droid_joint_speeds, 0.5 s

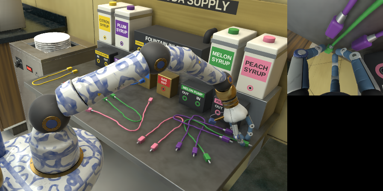R joints 26 61 6 60 -41 46 -10, 655 -363 21, 14 -49 -86, 98 21 4, 21, tips 0 -36 146, 9 5 147, -8 5 147. Torso joints 476. Base. Camera -226 -591 648, 66 57 -49, 67 -74 4

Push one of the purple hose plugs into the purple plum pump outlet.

[-0.09, -0.18, -0.04, 0.19, 0.02, 0.06, 0.15, 0.85, 0.000, 0.000, 0.000, 0.000, 0.000, 0.000, 0.000, 0.000, 0.000, 0.000, 0.000, 0.000, 0.000]
